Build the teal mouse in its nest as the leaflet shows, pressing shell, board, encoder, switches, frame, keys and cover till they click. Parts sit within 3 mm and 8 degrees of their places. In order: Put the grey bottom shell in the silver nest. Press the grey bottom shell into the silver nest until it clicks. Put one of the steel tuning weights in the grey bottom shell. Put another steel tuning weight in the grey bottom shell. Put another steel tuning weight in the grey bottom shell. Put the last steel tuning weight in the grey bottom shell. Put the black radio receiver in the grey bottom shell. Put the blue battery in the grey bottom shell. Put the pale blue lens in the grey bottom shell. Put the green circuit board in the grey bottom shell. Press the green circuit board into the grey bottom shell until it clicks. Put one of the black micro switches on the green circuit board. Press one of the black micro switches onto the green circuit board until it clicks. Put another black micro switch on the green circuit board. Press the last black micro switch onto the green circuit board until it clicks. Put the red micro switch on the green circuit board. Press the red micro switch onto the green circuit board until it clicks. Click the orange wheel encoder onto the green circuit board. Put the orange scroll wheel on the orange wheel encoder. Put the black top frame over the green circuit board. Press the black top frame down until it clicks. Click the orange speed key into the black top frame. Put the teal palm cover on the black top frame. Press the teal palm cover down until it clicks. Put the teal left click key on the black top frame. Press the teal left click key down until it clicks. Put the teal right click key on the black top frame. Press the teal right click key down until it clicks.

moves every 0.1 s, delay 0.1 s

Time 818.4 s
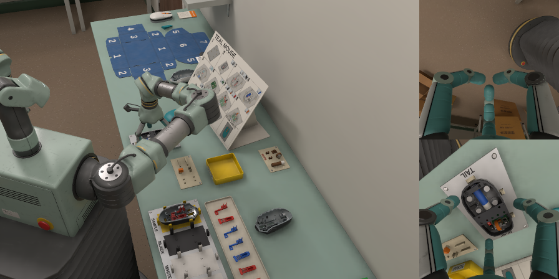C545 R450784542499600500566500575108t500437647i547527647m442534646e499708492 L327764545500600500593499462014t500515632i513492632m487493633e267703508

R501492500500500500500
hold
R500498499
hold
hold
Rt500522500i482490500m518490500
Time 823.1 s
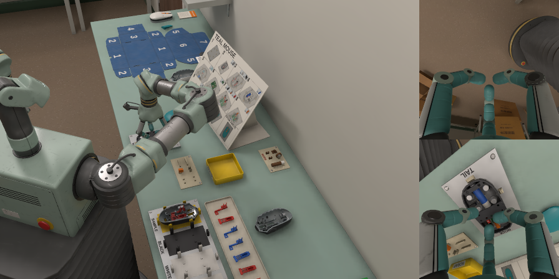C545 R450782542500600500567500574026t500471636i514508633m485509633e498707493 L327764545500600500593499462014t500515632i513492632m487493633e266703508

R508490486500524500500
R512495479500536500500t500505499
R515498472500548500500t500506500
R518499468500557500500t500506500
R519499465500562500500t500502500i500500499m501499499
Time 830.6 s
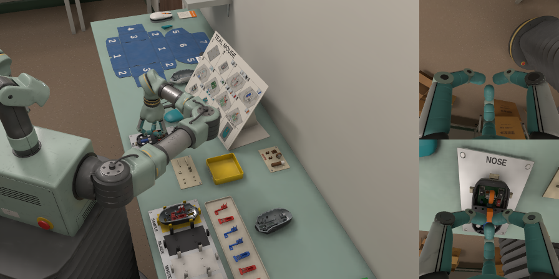C545 R450784542494600496495496400008t500487632i511507632m492505631e500724491 L327764545500600500593499462014t500515632i513492632m487493633e267703508

R501504499
R501502499
R501502499
hold
R500502498
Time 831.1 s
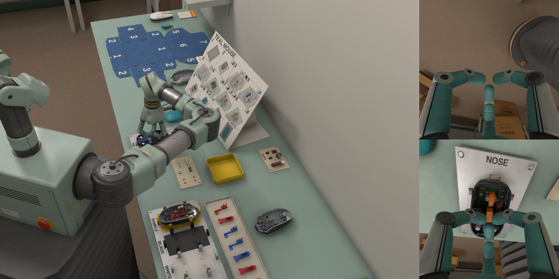C545 R450786542494600497495496400007t500487632i511507632m492505631e500725491 L327764545500600500593499462014t500515632i513492632m487493633e266703508

hold
hold
R501500499
hold
hold
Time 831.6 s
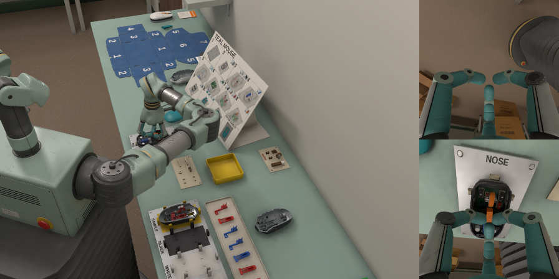C545 R450787542494600497495496400007t500487632i511507632m492505631e500725491 L327764545500600500593499462014t500515632i513492632m487493633e266703508

R501499499500503500500
R501499499500505500500t500504498i496494496m502499498
R500500499500505500500
R501502499
R501503499
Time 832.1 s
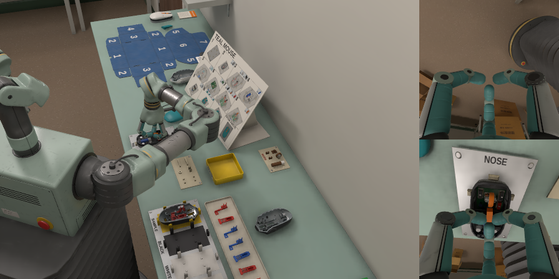C545 R450787542494600497490496401006t500487632i511507632m494504629e500726490 L327764545500600500593499462014t500515632i513492632m487493633e267703508

R501504499
hold
hold
Rt500505497i496493496m501499500
hold
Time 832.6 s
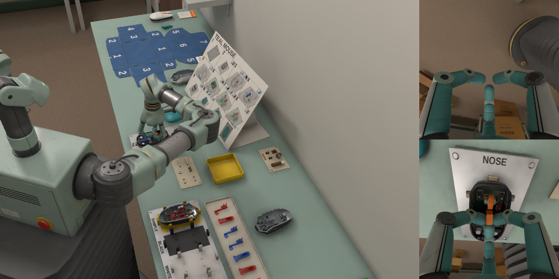C545 R451788542494600497490496401005t500488632i510507632m494504629e500726490 L327764545500600500593499462014t500515632i513492632m487493633e267703508

hold
hold
hold
hold
hold
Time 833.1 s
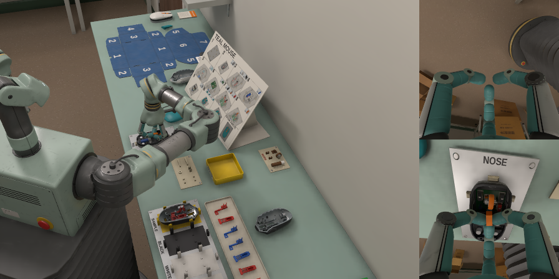C545 R451788543494600497490496401004t500489632i511506632m495503629e500726490 L327764545500600500593499462014t500515632i513492632m487493633e267703508

hold
Rt500502499i497497498
Rt500500499i499500500
Rt500498500i501501500m499501500
Rt500497500i503501500m497502500
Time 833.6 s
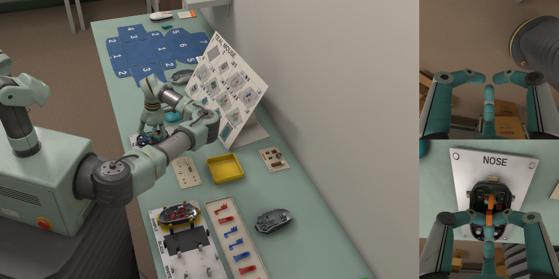C545 R451788543494600497490496401005t500488632i511507632m495503629e500726490 L327764545500600500593499462014t500515632i513492632m487493633e266703508

Rt500497500i503501499m496502500
hold
Ri501500500m496502501
Ri501500501m496503502
R502496499501500498500m496503503
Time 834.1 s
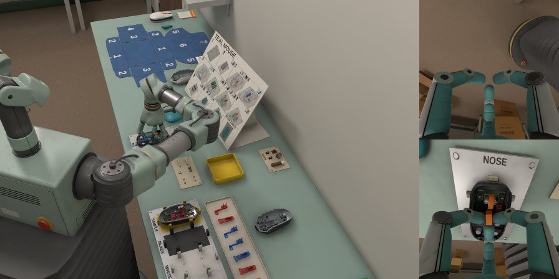C545 R450788543494600497490496401013t500484632i514508632m490506629e500726490 L327764545500600500593499462014t500515632i513492632m487493633e266703508

R505491501503500495500i500501501
R506486502503500494500t500499501m498501502
R505483501
R503485500
R501490499501500499500
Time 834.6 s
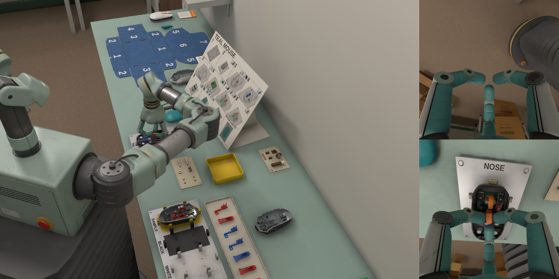C545 R452784543499600499490499401017t500484633i514509633m486508632e500722491 L327764545500600500593499462014t500515632i513492632m487493633e266703508

R501496498
hold
hold
hold
Rt500505500i496497500m504498500
hold
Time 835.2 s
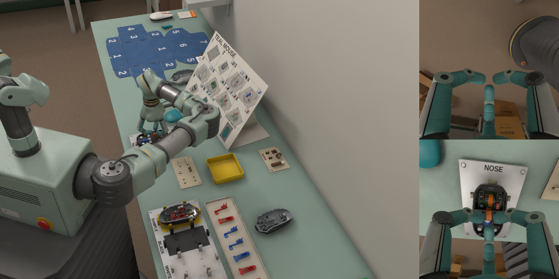C545 R452783543500600500490500401016t500484633i514508633m486508633e500722491 L327764545500600500593499462014t500515632i513492632m487493633e267703508

Rt500505500i496497500m504497500
Rt500502499i496498498m503498498
Rt500509494i488493491m511493491
Rt500503498i496498497m504498497
Rt500506496i492495494m508495494
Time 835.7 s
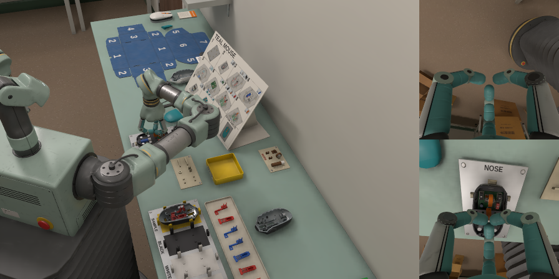C545 R452783543500600500490500401001t500491631i507504630m493504630e500722491 L327764545500600500593499462014t500515632i513492632m487493633e267703508

R501500499t500498501i501501501m499501502
R501502499t500499501i500500501m500501502
R501503499t500500501m500501501
R500503499t500502499i497499498m502499499
R500503499t500500501i501501501m499501502
R500503499
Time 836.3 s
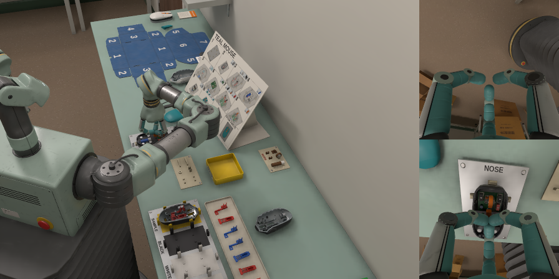C545 R452784543500600500489500401001t500491632i507504631m493504631e500722491 L327764545500600500593499462014t500515632i513492632m487493633e266703508

R501503499
R501503499
R501504499m499500501
R501504499
hold
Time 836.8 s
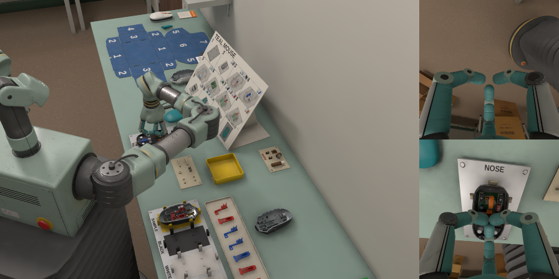C545 R452785543500600500489500401002t500491633i508505632m493505632e500723491 L327764544501600500593499462014t500515632i513492632m487493633e267703508

R501501499m498500502
R501498498
R501496498i500500501m497500503
hold
hold
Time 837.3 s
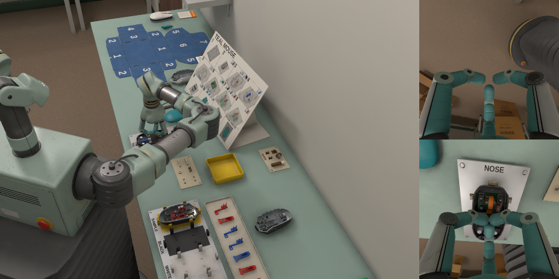C545 R452785543500600500489500401003t500491633i509505633m492504632e500722491 L327764545500600500593499462014t500515632i513492632m487493633e267703508

Rm498501502
R500498499
Rm499501501
Rt500496500i503502499m496503500
R500496499t500491500i508505500m490506500
R500493499i507504500m491506499
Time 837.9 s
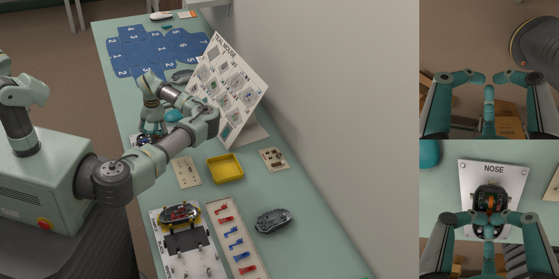C545 R452784543500600500489500401011t500487633i511506632m487507634e500722491 L327764545500600500593499462014t500515632i513492632m487493633e266703508

R500490499m496503499
R501490498m500500499
hold
hold
R501498499
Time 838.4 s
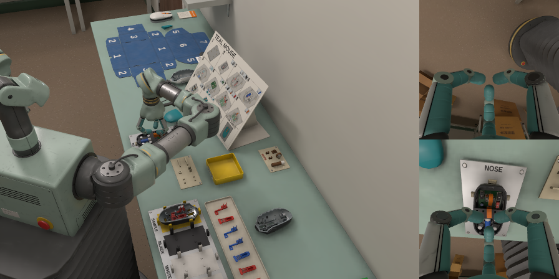C545 R452781543500600500489500401021t500481633i516509633m484509633e500720491 L327764545500600500593499462014t500515632i513492632m487493633e266703508

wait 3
R498501498500499500500
R496503496500498500500
R494505495500497499500
R494505495
R495505496
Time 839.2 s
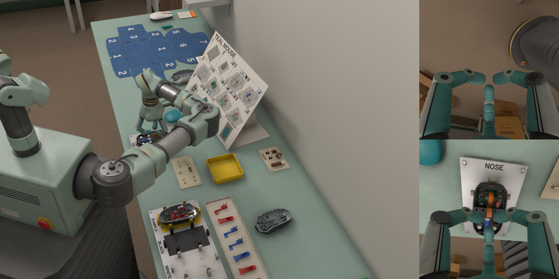C545 R451783543500600500492500400021t500481633i516509633m484509633e499721492 L327764545500600500593499462014t500515632i513492632m487493633e266703508

R498506498500499500500
R499506499
R500506499
R500505499
R501505498
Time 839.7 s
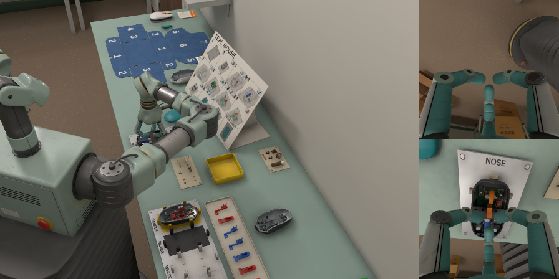C545 R450786542501600500493500400021t500481633i516509633m484509633e499723492 L327764545500600500593499462014t500515632i513492632m487493633e267703508

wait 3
R500499499
hold
hold
Rt500505500i495497500m504498500
hold
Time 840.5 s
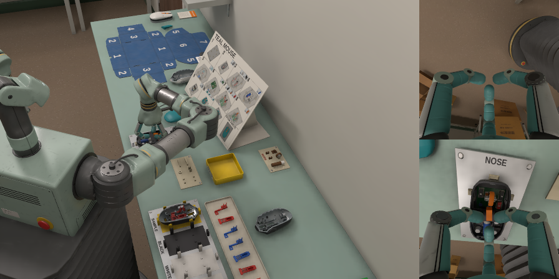C545 R450787542501600500493500400021t500481633i516509633m484509633e499724492 L327764545500600500593499462014t500515632i513492632m487493633e267703508

Rt500505500m504498500
Rt500504500i496498500m504497500
Rt500499500i499499499m501500500
Rt500501498i496498497m503499498
Rt500504496i493496494m505497495
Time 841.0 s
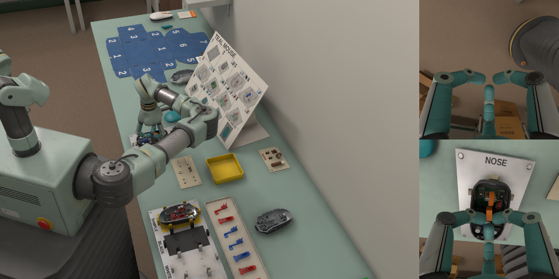C545 R450787542501600500493500400010t500487633i511507634m489506633e499724492 L327764545500600500593499462014t500515632i513492632m487493633e267703508

Rt500504497i494496495m504497496
R500498499500503500500t500501499i497497497m500500499
R500498499500507500500
R500498500501512500500
R500498500501514500500t500502499i496497497m500500501
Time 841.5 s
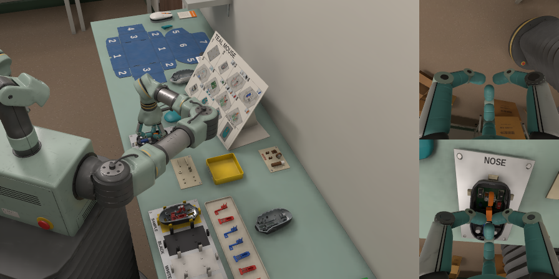C545 R450787542501600499490500401008t500487632i511506633m492505629e499724492 L327764545500600500593499462014t500515632i513492632m487493633e266703508

R500498500501512500500
R500498500500508500500
hold
Ri495497497
hold
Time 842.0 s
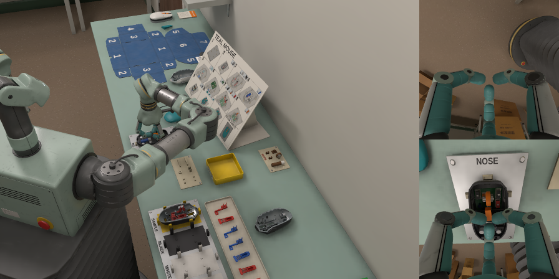C545 R450787543501600500476500403008t500487632i512506633m491505630e498725492 L327764545500600500593499462014t500515632i513492632m487493633e266703508

Rt500503499i494496496m501499499
Rt500502499i494497496
Rm499500500
R501499498500499500500i494496496m501500500
R501499498500495500500t500505497i490494493m504498498
R501499498500491500500t500508495i486492489m508495494
R501499498500492500500t500507496i488492491m505497496
Rt500507495i487491489m504498497
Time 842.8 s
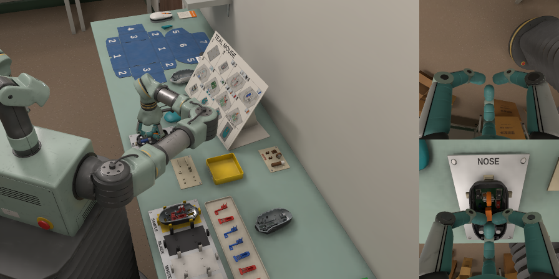C545 R450787543501600500480500402005t500488632i511507633m495503628e499724492 L327764545500600500593499462014t500515632i513492632m487493633e266703508

Rt500509494i485490487m504498497
Rt500510492i484489485m506497495
R500497498t500512491i482488483m507496494
R500496498t500513490i480486481m508495492
R500495498i480486480m509495492
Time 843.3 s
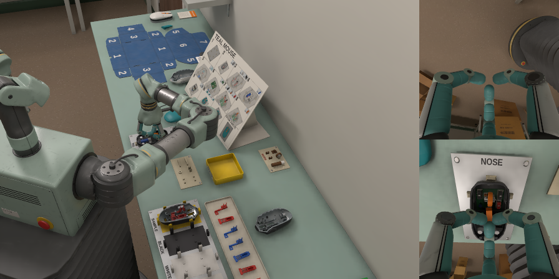C545 R450787543501600500484500401003t500488632i511508633m498502626e499724492 L327764545500600500593499462014t500515632i513492632m487493633e266703508

R500494498
R500493498t500514490
R500492498
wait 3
R500492499
R499491500
hold
R500490500501500500500
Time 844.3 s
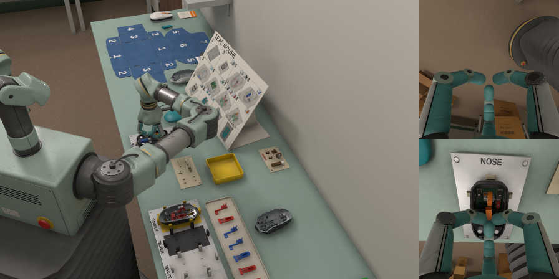C545 R450786543501600499484499401002t500488633i510507633m498501627e499724492 L327764545500600500593499462014t500515632i513492632m487493633e266703508

Rt500514491i483487486m507496495
R501499499t500515489i482487484m509495494
Rt500504501i498496502m497502508
Rt500504500i497495500
Rt500506500m498501506
